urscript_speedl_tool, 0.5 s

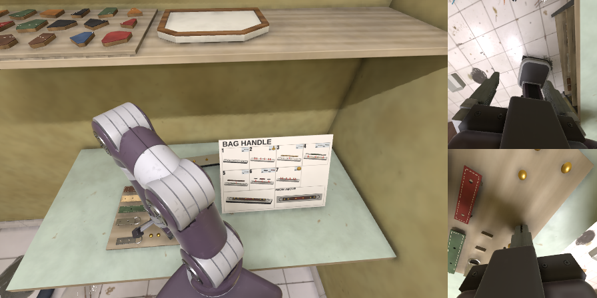R -187 761 296, 0 100 0, 71 0 -70, 3. L -491 602 -82, 0 100 0, 44 0 90, 94. Base. Head -64 47. Camera 784, 0 73 69, 100 0 0

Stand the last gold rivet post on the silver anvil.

speedl(in_tool([0.018, -0.023, -0.068, 0.00, 0.00, 0.00]), a=5) # right
rq_move(254) # right
speedl(in_tool([0.000, 0.000, 0.000, 0.00, 0.00, 0.00]), a=5) # left
rq_move(0) # left
set_base([0.000, 0.000, 0.000])
set_head([0.00, 0.00])
